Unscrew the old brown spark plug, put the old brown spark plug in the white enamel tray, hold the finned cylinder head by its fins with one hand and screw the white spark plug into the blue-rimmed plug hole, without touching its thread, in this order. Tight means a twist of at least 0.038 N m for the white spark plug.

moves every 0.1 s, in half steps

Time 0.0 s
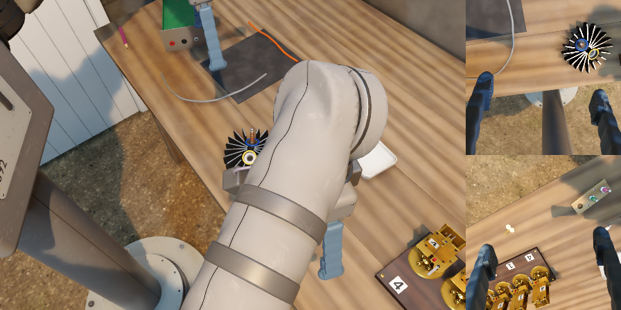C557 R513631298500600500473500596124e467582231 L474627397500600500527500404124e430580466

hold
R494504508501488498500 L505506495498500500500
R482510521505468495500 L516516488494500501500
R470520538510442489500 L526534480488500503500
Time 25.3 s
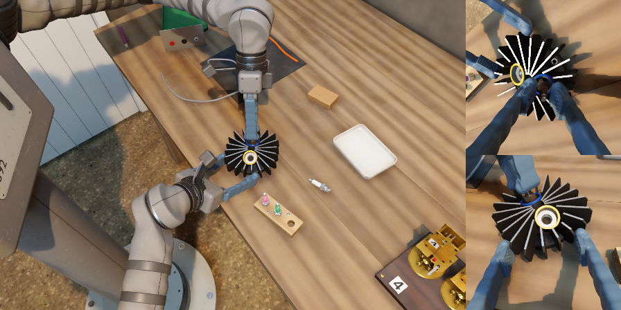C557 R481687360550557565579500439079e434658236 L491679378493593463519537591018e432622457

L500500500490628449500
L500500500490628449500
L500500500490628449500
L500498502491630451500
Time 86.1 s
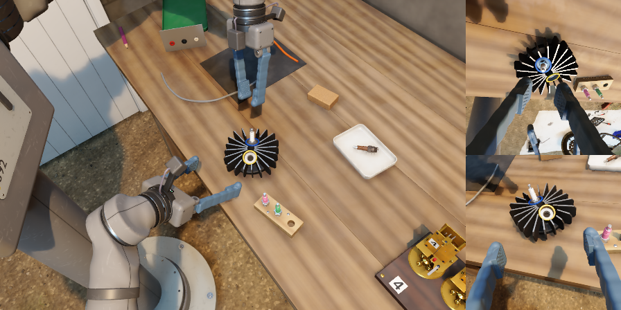C557 R471670347550557565579500439101e431651223 L492658386494593463564475427030e432598464

hold
hold
hold
hold
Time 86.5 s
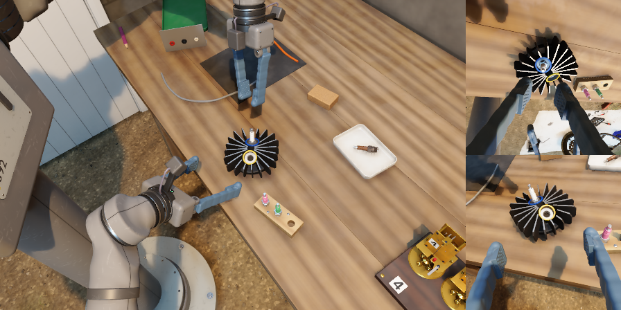C557 R471670347550557565579500439101e431651223 L492658386494593463564475427030e432598464

done
